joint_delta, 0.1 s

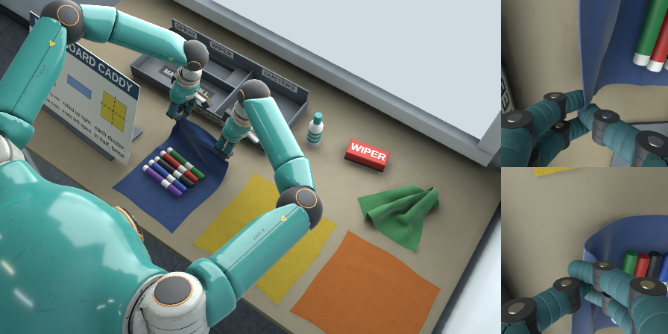R joints 97 32 -64 73 91 -86 -120, 525 19 75, -17 21 -96, -99 -1 17, 0, tips 0 0 144, 12 -5 142, -12 4 147. L joints 123 49 -116 83 -67 73 -132, 536 194 73, -15 17 -97, -99 0 15, 0, tips 0 4 145, 12 -5 148, -12 -1 146. Torso joints 410. Base. Camera -84 -482 1264, 43 30 -85, 61 -79 3

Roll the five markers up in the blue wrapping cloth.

R516485472474486506496500t500521485i500491495m500477488 L486507505495492473493500t500474483i500523487m500520489 B500500500
